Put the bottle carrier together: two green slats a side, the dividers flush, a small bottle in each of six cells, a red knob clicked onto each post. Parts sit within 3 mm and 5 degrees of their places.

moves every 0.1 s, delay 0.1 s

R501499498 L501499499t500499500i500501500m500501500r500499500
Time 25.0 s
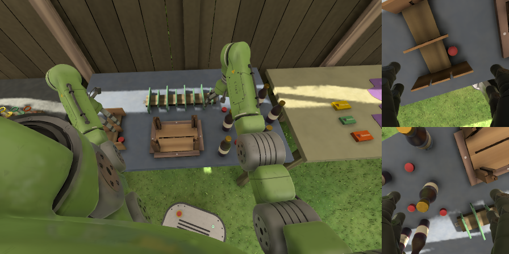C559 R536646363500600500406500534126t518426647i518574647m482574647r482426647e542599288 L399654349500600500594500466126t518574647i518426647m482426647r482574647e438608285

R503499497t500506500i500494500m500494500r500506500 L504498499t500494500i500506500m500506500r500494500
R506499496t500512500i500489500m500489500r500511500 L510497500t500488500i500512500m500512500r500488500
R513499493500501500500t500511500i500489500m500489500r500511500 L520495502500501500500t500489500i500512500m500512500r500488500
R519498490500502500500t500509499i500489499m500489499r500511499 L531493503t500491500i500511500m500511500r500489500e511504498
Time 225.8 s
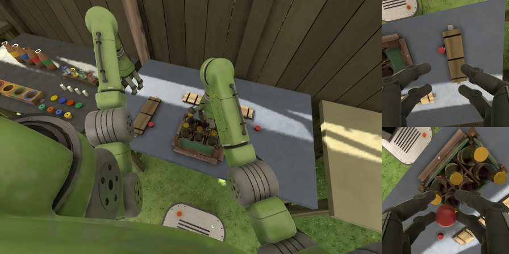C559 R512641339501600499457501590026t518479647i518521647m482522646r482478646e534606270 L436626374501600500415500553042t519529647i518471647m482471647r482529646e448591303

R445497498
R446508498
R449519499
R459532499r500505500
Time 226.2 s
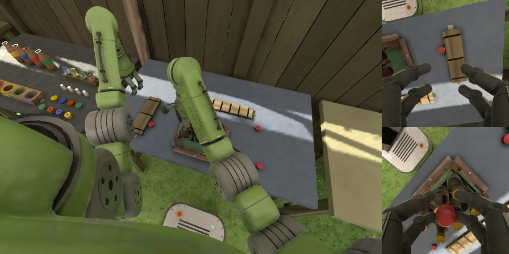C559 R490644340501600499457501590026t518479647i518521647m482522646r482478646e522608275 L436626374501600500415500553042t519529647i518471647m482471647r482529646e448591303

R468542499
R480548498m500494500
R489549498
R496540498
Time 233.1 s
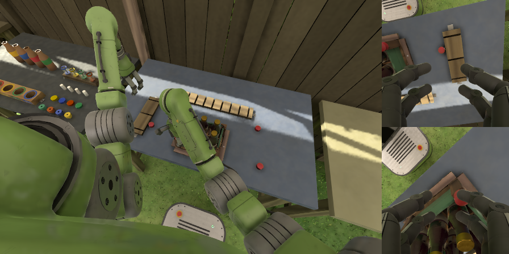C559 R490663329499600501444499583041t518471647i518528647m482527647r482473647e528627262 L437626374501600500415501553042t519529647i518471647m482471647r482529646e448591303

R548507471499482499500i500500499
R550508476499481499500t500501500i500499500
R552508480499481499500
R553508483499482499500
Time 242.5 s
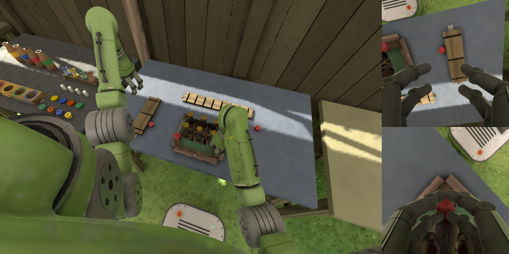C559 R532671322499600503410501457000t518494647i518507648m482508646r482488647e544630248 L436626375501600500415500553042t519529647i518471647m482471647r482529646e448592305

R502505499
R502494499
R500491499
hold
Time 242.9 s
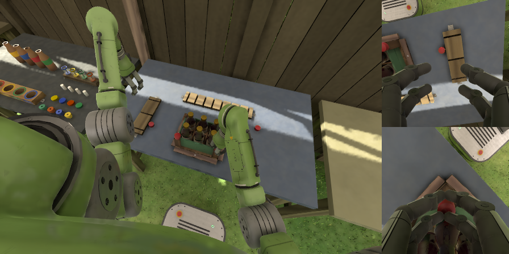C559 R532669321500600501410500457000t518494646i518506647m482505645r482492646e544628247 L436627375501600500415501553042t519529647i518471647m482471647r482529646e447591303

hold
hold
hold
hold
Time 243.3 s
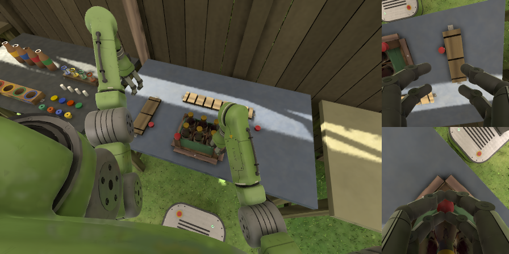C559 R532668321500600500410500457000t518494646i518506647m482506645r482493646e544628248 L436626375501600500415500553042t519529647i518471647m482471647r482529646e448591304

R502500500
hold
hold
hold
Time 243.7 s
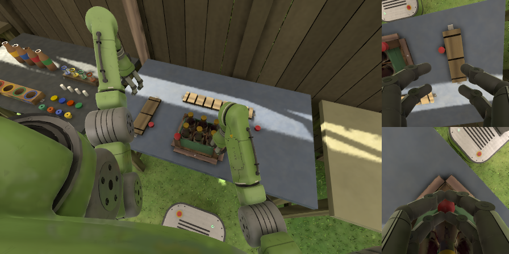C559 R532669321500600500410500457000t518494646i518506647m482506645r482493646e544628248 L436626374501600500415501553042t519529647i518471647m482471647r482529646e447591303

R501493499t500502499i500496498
R504486502500499500500t500496500i500503499m500504501r500497500
R517484511500495500500t500485500i500515500m500515501r500487500
R529486520500490500500t500478500i500522500m500522501r500480500
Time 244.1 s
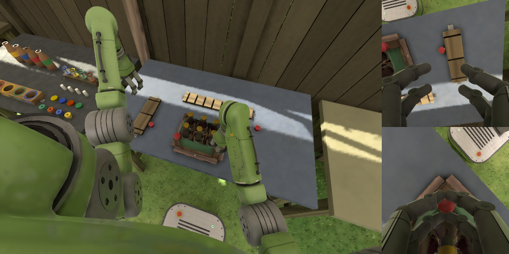C559 R533665322500600500410500456000t518492646i518507646m482507646r482492646e545625250 L436626375501600500415501553042t519529647i518471647m482471647r482529646e447591303

R539492526500486500500t500481500i500520501m500519501r500481501
R543497529500485500500
R545500530500485500500t500497500i500505500
R545499530501485499500
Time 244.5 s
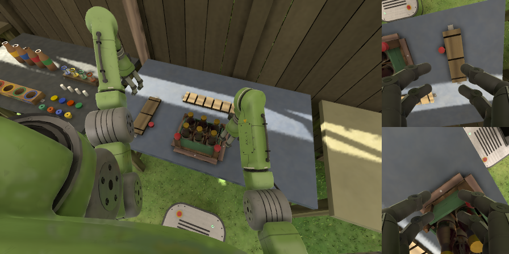C559 R549663333499600499420499439042t518471647i518528647m482527647r482472647e549620260 L436626375501600500415501553042t519529647i518471647m482471647r482529646e447591303

R545499530501484499500m500501500
R544499530501484500500e517485530
R544499530501484500500e519482530
R545499530502485499500
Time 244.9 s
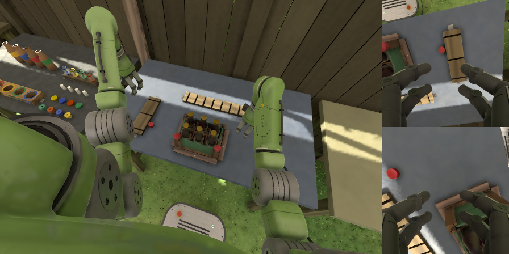C559 R568663345499600499436498423042t518471647i518529647m482528647r482471647e557614273 L436627374501600500415500553042t519529647i518471647m482471647r482529646e447592303

R545500531502485499500
R544500530501485500500
R542499529501485500500
R538499526502487499500
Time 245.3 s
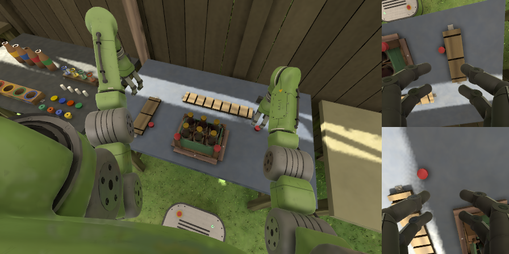C559 R586663358499600499454498411042t518471647i518529647m482529647r482471647e566605286 L436627374501600500415500553042t519529647i518471647m482471647r482529646e447592303

R529499520502490499500
R520499513501493499500
R510498506501496500500
hold
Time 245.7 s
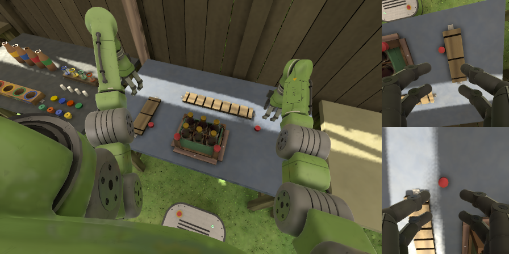C559 R597663365500600499466499406042t518471647i518529647m482529647r482471647e571597292 L436627374501600500415500553042t519529647i518471647m482471647r482529646e447592302

R500499499
hold
hold
hold
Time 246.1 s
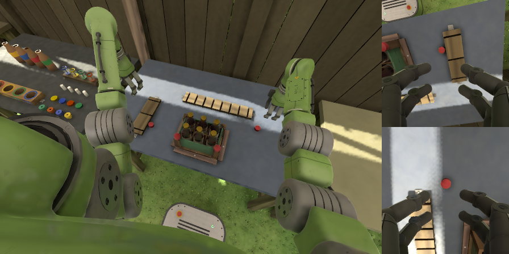C559 R597663366500600500467500406042t518471647i518529647m482529647r482471647e572597292 L436627374501600500415501553042t519529647i518471647m482471647r482529646e447592302

hold
R499499497
hold
hold
hold
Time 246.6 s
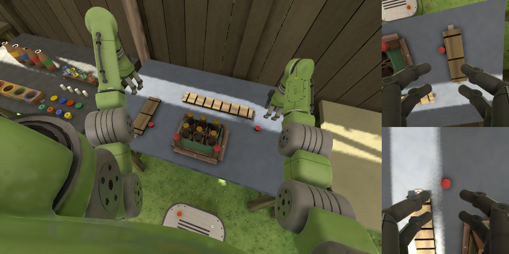C559 R597663365500600500467500406042t518471647i518529647m482529647r482471647e571598292 L436627374501600500415500553042t519529647i518471647m482471647r482529646e447592303

hold
R500501498 L500501499
R500506498e500506501 L500506498e500507502
R500514498e500513502 L500514498e500515502
R500522498e500518502 L501522498e500522502
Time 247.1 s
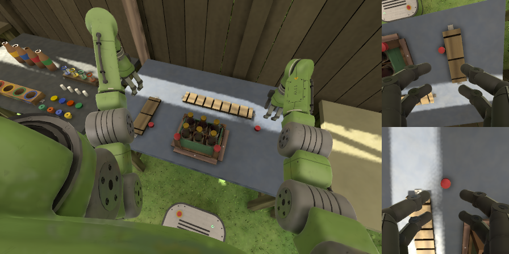C559 R597663365500600500467500406042t518471647i518529647m482529647r482471647e571599292 L436627374501600500415501553042t519529647i518471647m482471647r482529646e447593302

R500524499e500520502 L501523499e500524502
R500525499e500522502 L501525499e500525502
R500524498e500523501 L500524499e500525502
R500521498e500522501 L500522498e500523502
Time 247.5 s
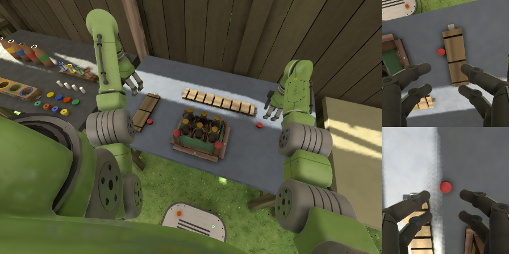C559 R597665365500600500467500406042t518471647i518529647m482529647r482471647e571599292 L436628374501600500415501553042t519529647i518471647m482471647r482529646e447594302

R500520498e500521501 L500520498e500522502
R500520498e500521502 L500521498e500522502
R500521498e500521502 L500521499e500522502
R500521499e500520502 L501520499e500522502
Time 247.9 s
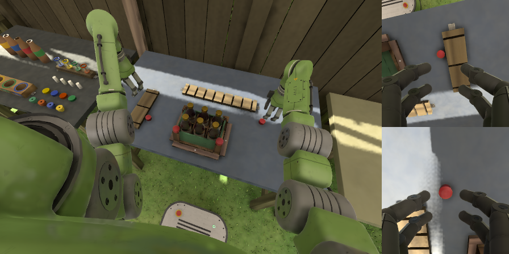C559 R597664365500600500467500406042t518471647i518529647m482529647r482471647e571599292 L436628374501600500415500553042t519529647i518471647m482471647r482529646e447594303

R500518499e500519502 L501518499e500519502
R500512498e500516501 L501512498e500515502
Re501508502 L500505498e499507502
hold
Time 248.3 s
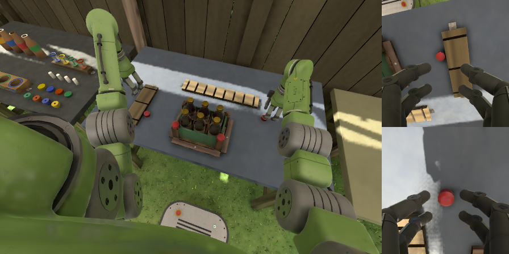C559 R597663365500600500467500406042t518471647i518529647m482529647r482471647e571598292 L436627374501600500415501553042t519529647i518471647m482471647r482529646e447592302

hold
hold
hold
R504505497 L501499499500496500500
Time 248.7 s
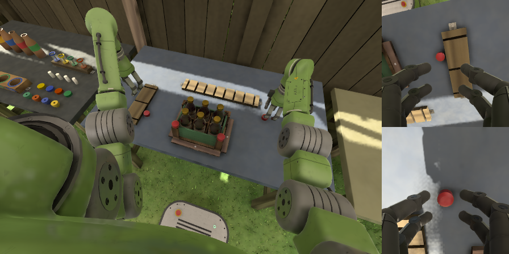C559 R597663365500600500467500406042t518471647i518529647m482529647r482471647e571598292 L436627374501600500415501553042t519529647i518471647m482471647r482529646e447592303

R507511496500500499500 L502499499500492500500
R508518495 L502499499500489500500
R506520496t500503500i500497500m500497500r500503500 L503499499500486500500
R503518497t500505500i500495500m500495500r500505500 L503499499500483500500
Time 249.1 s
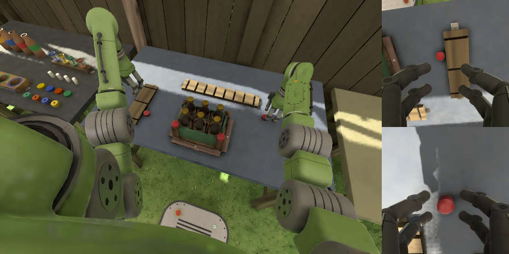C559 R599669364500600500467500406042t518471647i518529647m482529647r482471647e573600292 L436627374501600500410501543042t519529647i518471647m482471647r482529646e447591302

R501513498t500505500i500495500m500495500r500505500 L503499499500482500500
R500507498t500505500i500495500m500495500r500505500 L503500499500481500500
Rt500503499i500495499m500495499r500505499 L503499499500481500500
Rt500510497i500485495m500484495r500516495 L503500498500481500500
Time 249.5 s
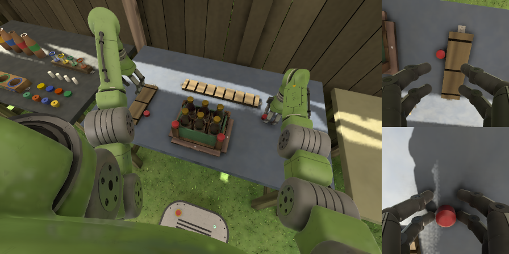C559 R600673364500600500467500406031t518477647i518523647m482523647r482476647e573601292 L438627374501600500402501518042t519529647i518471647m482471647r482529646e448589302

R500499498t500517494i500476490m500475490r500525490 L503499499500481500500e502501501
R500492498i500479492m500477491 L503500499500481500500
R499483499t500493503i500510504m500501501r500500501 L503499499500481500500
R497468499501499500500m500501501e501495501 L503499499500481500500e502501502
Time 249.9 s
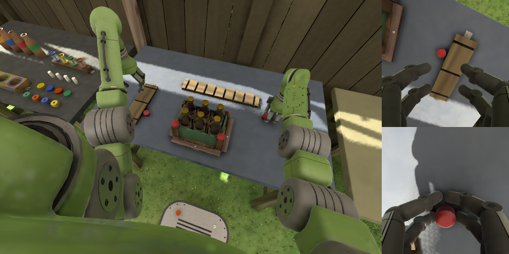C559 R600671364500600500467500406000t518491642i518504640m482521646r482479646e572601292 L439627374501600500400501491042t519529647i518471647m482471647r482529646e448588301

R494457497500497500500t500489504 L503499499500481500500
R487451496500495500500 L503499499500481500500
R479451496500492500500 L503499499500481500500e502501502
R469459495499487500500m500498500 L503499499500481500500
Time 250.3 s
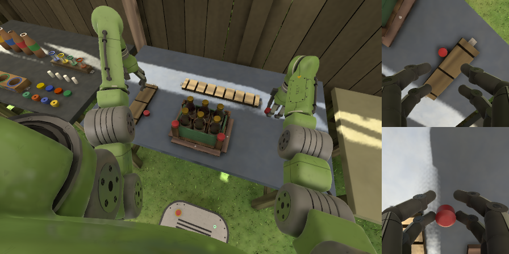C559 R596654364501600501471501404026t518479647i518521647m482523647r482477647e570597290 L440626375500600500407500464042t519529647i518471647m482471647r482529646e449588302

R461468494499483500500r500502500 L503499499500481500500
R456481493499482500500 L503500499500481500500e502502502
R455489493500482500500m500498499r500503499 L503499499500481500500
R454496492499481501500m500497499 L503500499500481500500
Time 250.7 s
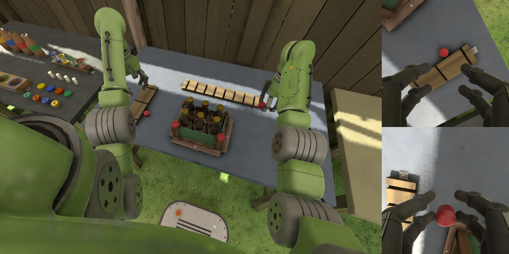C559 R580643362501600501494501400026t518479647i518521647m482522647r482477647e561596287 L441627375500600500420500440042t519529647i518471647m482471647r482529646e450589302

R455498493499481501500 L503500499500481501500e502503502
R455500493499481501500r500503499 L504504499500481501500
R455500493500481500500m500497499 L504509499500481500500
R457499493500482500500 L504519499501481500500
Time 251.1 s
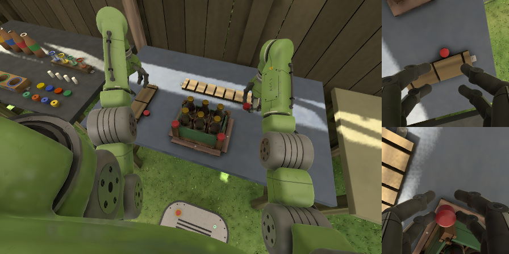C559 R561642360500600500521500402026t518479647i518521647m482522647r482478647e552596284 L442628375499600500440499420042t519529647i518471647m482471647r482529646e450589302

R461499493500484500500m500496499e483492495 L503530498501482500500e501524498
R470499495500487501500r500504499e488489496 L503542498500484500500e501529497
R480499496500491501500 L502550499500488500500
R491500497 L502553499500492500500
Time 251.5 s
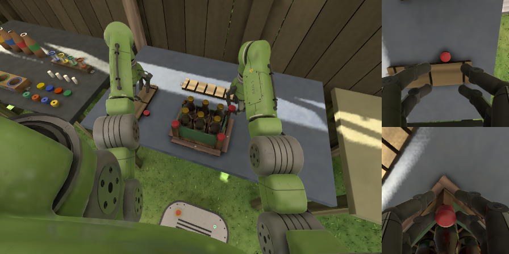C559 R547642359501600500541500409026t518479647i518521647m482522647r482478647e547593282 L444642375500600499461499408042t519529647i518471647m482471647r482529646e451600301

L501549499501496500500
L501538499501498500500
Rm500495499 L501525498
L501511499
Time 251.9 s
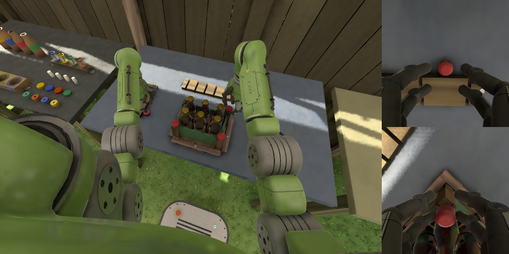C559 R545642358500600500543500410026t518479647i518521647m482522647r482478647e547593282 L444660375500600499467499406042t519529647i518471647m482471647r482529646e451609299

Rm500495498r500505498
L500499499
hold
hold
R500499499r500505499
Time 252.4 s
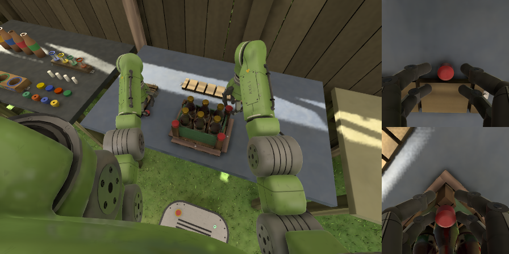C559 R545642358500600500543500410026t518479647i518521647m482522646r482478646e547593282 L444662375500600500466500406042t519529647i518471647m482471647r482529646e451609298

R500501499m500495499
R500504499
R500507498500500499500
R500508498
R500508499
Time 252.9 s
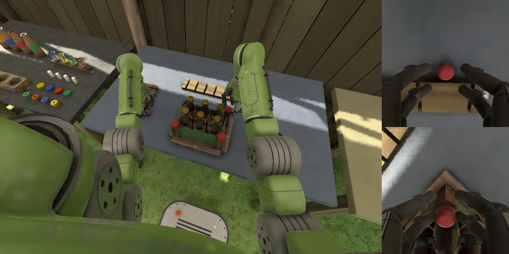C559 R545644358501600500543500410026t518479647i518521647m482522646r482478646e546595282 L444662375500600500466500406042t519529647i518471647m482471647r482529646e451609298

R500507499m500494499r500506499
R501506499t500494500i500506500m500501499r500499499
Rm500501499r500498499
Rm500502499r500497499
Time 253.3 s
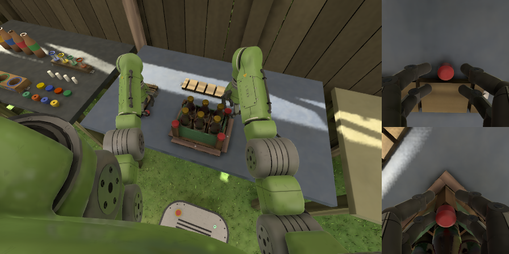C559 R545647359501600500543500410034t518475647i518525647m482523646r482477646e546596282 L444662375500600500466500406042t519529647i518471647m482471647r482529646e451609299

Rm500502500r500497500
Rm500503501r500497501
Rr500497501
hold
Rm500501500
Rm500501500
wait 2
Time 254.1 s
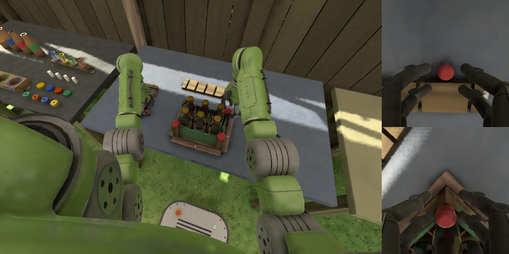C559 R545647359501600500543500410038t518473647i518527647m482527647r482473647e546596282 L444662375500600500466500406042t519529647i518471647m482471647r482529646e451609299

R500487498500500501500
R501476498t500503500i500497500m500497500r500503500
R501478499t500505500i500495500m500495500r500505500
R501490499t500505500i500495500m500495500
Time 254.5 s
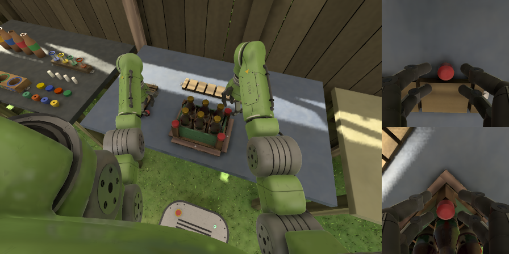C559 R545641359500600500543500410034t518475647i518525647m482525647r482475647e547593282 L444662375500600500466500406042t519529647i518471647m482471647r482529646e451609299

Rt500505500i500495500m500495500r500505500
Rt500505500i500495500m500495500r500505500
R501501498t500505500i500495500m500495500r500505500
R501501498t500505500i500495500m500495500r500505500
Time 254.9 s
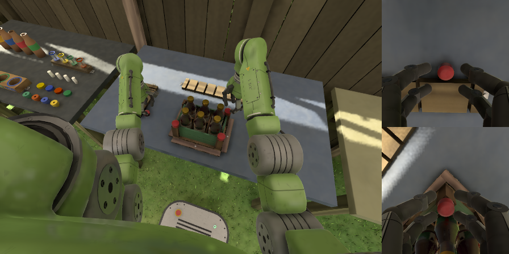C559 R545640359500600500543500410022t518482647i518519647m482519647r482481647e547592282 L444662375500600500466500406042t519529647i518471647m482471647r482529646e451609298

Rt500505500i500495500m500495500r500505500
R500501499t500505500i500495500m500495500r500505500
Rt500505500i500495500m500495500r500505500
R500501499t500505500i500495500m500495500r500505500
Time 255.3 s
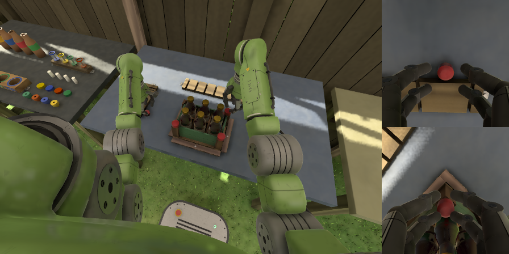C559 R545641359500600500543500410010t518488647i518514647m482513647r482486647e546593282 L444662375500600500466500406042t519529647i518471647m482471647r482529646e451609299

R501502498t500505500i500495500m500495500r500505500
R501505498t500505500i500495500m500495500r500505500
R501512497t500505500i500495500m500495500r500505500
R501520497i500495500m500495500r500505500
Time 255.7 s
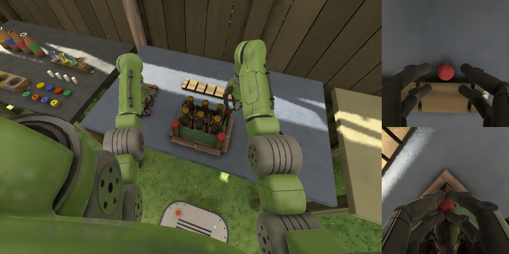C559 R545642359500600501543501410000t518494647i518508647m482508646r482492646e547594282 L444662375500600500466500406042t519529647i518471647m482471647r482529646e451609299

R501521496t500503499i500495498m500496499r500504499
R501518497t500511494i500484492m500485493r500515493
R501506498t500505498i500492497m500493498r500508498
R501493499t500504499i500495498m500496500r500505500
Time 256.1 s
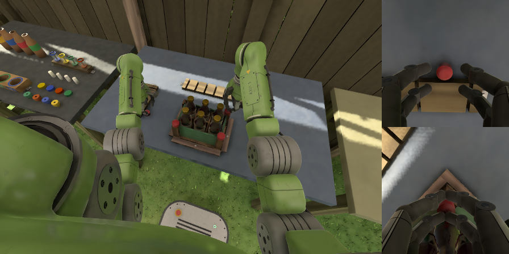C559 R545642360499600501543501410000t518495646i518507647m482505645r482493645e547594283 L444663376500600500466500406042t519529647i518471647m482471647r482529646e451609300

R501490498t500503499m500497500
Rt500503498r500504498
Rr500505498
hold
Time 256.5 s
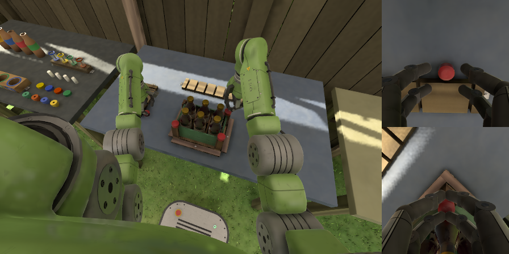C559 R545640358500600500543500410000t518494647i518507647m482506646r482493646e547592282 L444662375500600500466500406042t519529647i518471647m482471647r482529646e451609298

hold
hold
R501500500
hold
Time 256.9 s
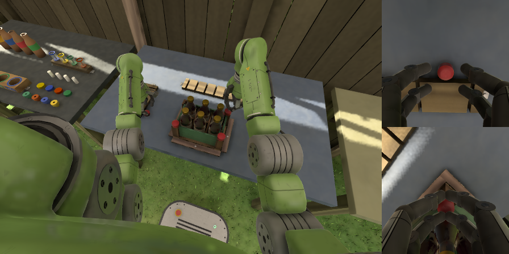C559 R545640359500600500543500410000t518494646i518507647m482506646r482493646e547592282 L444662375500600500466500406042t519529647i518471647m482471647r482529646e451609298

R501499499i500496498
hold
hold
hold
Rt500503498 L504504498
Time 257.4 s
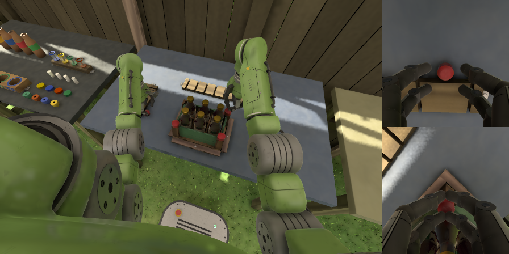C559 R545640359500600500543500410000t518494646i518507647m482506646r482493646e547592283 L444662375500600500466500406042t519529647i518471647m482471647r482529646e451609299

Rm500496498r500504498 L508509496
L508516495
L506519496t500497500i500503500m500503500r500498500
Rt500503499 L504517497t500495500i500505500m500505500r500496500
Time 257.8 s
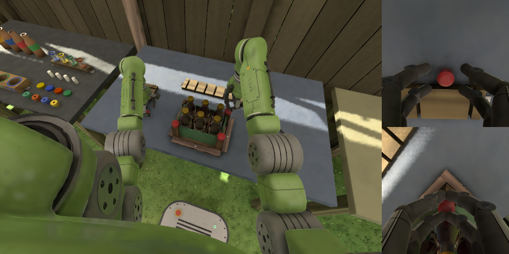C559 R545640359500600500543500410000t518494646i518507646m482506646r482493646e547592283 L446667374500600500467500406042t519529647i518471647m482471647r482529646e452612297

L502512498t500495500
L501506499t500495500i500505500m500505500r500496500
Lt500496500m500504500r500496500
Rm500497498 Lt500499500i500501500m500501500r500500501
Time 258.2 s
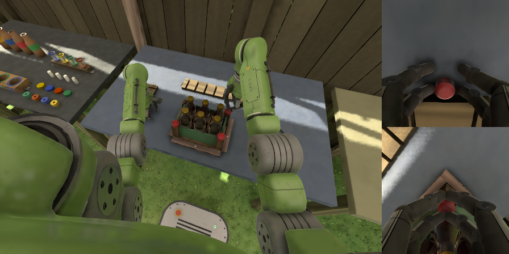C559 R545640359500600500543500410000t518494646i518507646m482506646r482493646e547592283 L447672374500600500467500406030t519523647i518477647m482477647r482525646e452614297

Lt500495499i500508498m500508498r500493499
Rt500502498 Lt500490497i500515495m500515495r500486496
Ri500497498 Lt500488496i500517494m500517494r500483494
R501499498 Lt500503501i500495502m500499501r500498500
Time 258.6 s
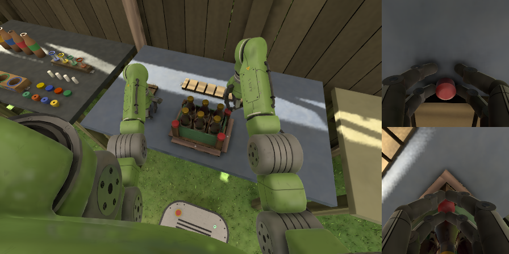C559 R545640359500600500543500410000t518494646i518507646m482506646r482494646e547592283 L447672374500600500466500406013t519515645i518487644m482480646r482523646e452614297

Rt500503499
R500499497
R500499498
Lr500497500
